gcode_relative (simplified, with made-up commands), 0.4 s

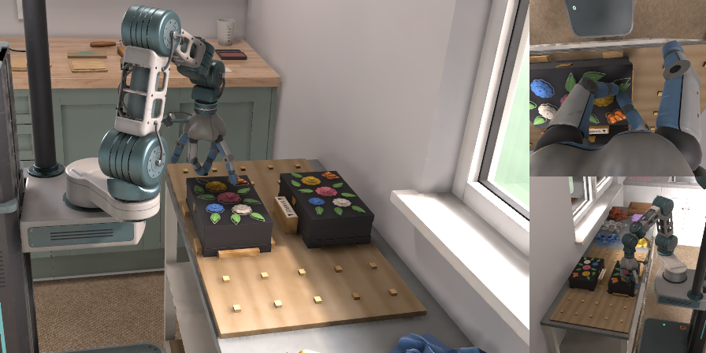R 336 104 136, 0 0 -100, 74 67 0, 1, tips 0 -11 155, 98 0 156, 0 10 155, -99 0 155. Base. Camera 45 -1431 837, 26 87 -42, 96 -25 7

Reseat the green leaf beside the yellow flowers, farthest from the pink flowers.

G91 G1 X0.9 Y0.9 Z-15.0 A0.0 B0.0 C-1.0 S0.0
